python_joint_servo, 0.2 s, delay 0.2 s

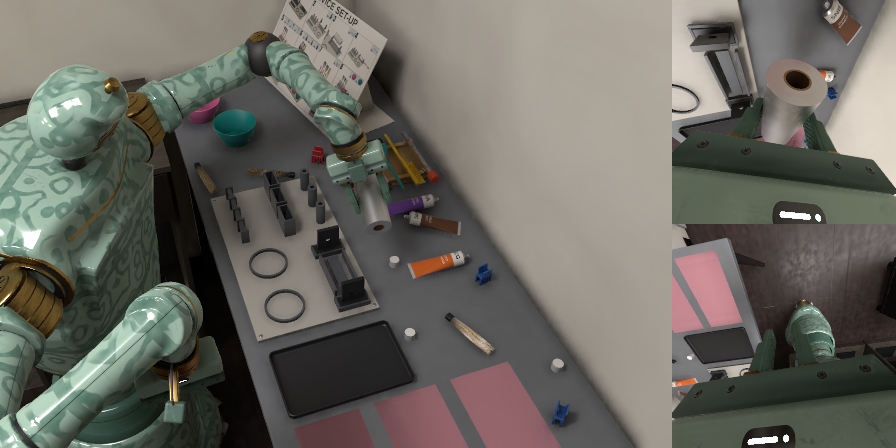R joints 132 72 -91 118 -123 143 -129, 383 -343 262, 0 0 -100, -84 -54 0, 25. L joints 114 50 -95 103 -120 89 132, 574 222 175, 37 -13 -92, 91 25 33, 54. Torso joints 272. Base. Camera 674 -835 1160, -12 70 -70, 99 17 0
right.servo_j([2.298, 1.255, -1.591, 2.054, -2.155, 2.502, -2.259])
right.gripper.move(0.025)
left.servo_j([1.985, 0.869, -1.653, 1.800, -2.089, 1.551, 2.302])
left.gripper.move(0.054)
torso.move(0.272)
base.move(0.000, 0.000, 0.000)

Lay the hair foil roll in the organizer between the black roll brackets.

right.servo_j([2.298, 1.255, -1.591, 2.055, -2.155, 2.501, -2.259])
left.servo_j([1.759, 0.932, -1.539, 1.930, -1.944, 1.353, 2.656])
left.gripper.move(0.049)
